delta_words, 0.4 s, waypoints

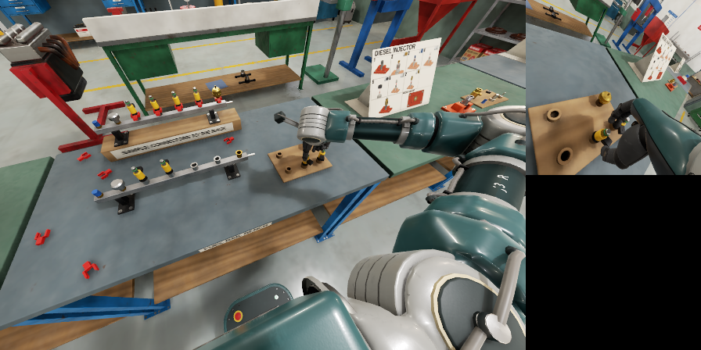R 164 461 440, 0 100 0, 54 0 84, 41, tips 15 18 124, 24 75 125, 6 75 125, -10 40 66, -21 39 60. Base. Camera 552, 0 80 60, 100 0 0

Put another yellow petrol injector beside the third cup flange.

R left 1 down 32 away 7 tipaway 0 close 14t500506500i500492500m500491500r500500500l501500500
